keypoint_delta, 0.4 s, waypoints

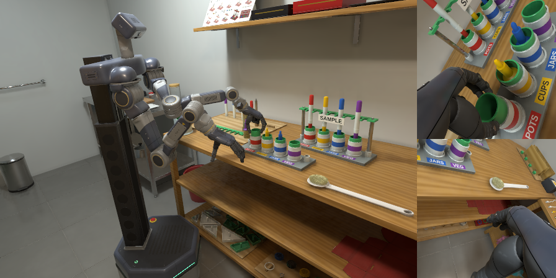R 32 471 994, 0 100 0, 100 0 -7, 96, tips 15 -12 123, 21 106 124, 4 106 125, -13 107 122, -28 104 102. L 204 492 1343, 1 100 3, -100 1 -3, 42, tips 13 -18 124, 24 -74 125, 6 -76 125, -10 -43 56, -22 -42 51. Base. Camera 602, -3 36 93, 100 9 0

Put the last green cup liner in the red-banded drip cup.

R500500500 L501507501514499500484500499t505471493i497514497m500515495r500500500l500500500 B500500500
